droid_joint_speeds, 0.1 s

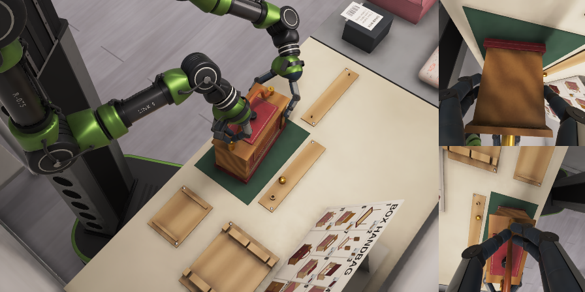R joints -42 -9 107 -29 -72 -130, 387 -17 986, -2 -1 -100, -99 10 2, 0, tips 0 -9 145, 12 6 145, -12 6 145. L joints 23 14 42 69 -72 126, 453 179 872, -26 -77 -59, 95 -33 0, 95, tips 0 57 145, 12 -56 147, -12 -56 147. Torso joints 836. Base. Camera 551 -637 2039, -15 48 -86, 97 24 -4

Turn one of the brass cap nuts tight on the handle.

[0.23, -0.05, -0.02, 0.86, 0.33, -1.34, 1.00, 0.000, 0.000, 0.000, 0.000, 0.000, 0.000, 0.000, 0.000, 0.000, 0.00, 0.00, 0.00, 0.00, 0.00, 0.00, 0.36, 0.000, -0.013, 0.003, 0.000, 0.017, 0.003, 0.000, 0.000, 0.000, 0.000, 0.000, 0.000, 0.00]
